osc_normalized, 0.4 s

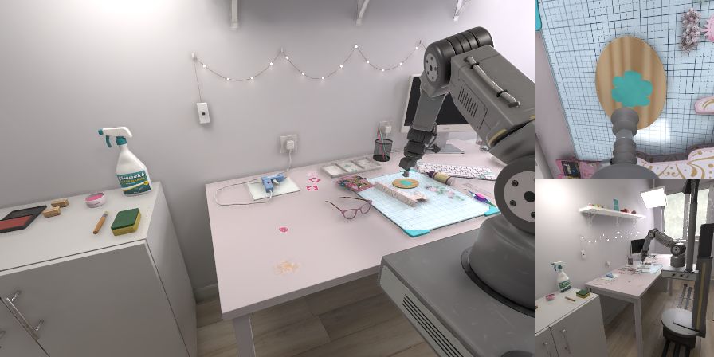R 577 -270 51, 22 -11 -97, -97 -16 -20, 40. Base. Camera -103 476 501, 87 -22 -45, -28 -96 -6

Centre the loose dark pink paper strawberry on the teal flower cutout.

[-0.097, 0.491, 0.122, 0.006, -0.126, 0.010, -1.00, 0.000, 0.000, 0.000]
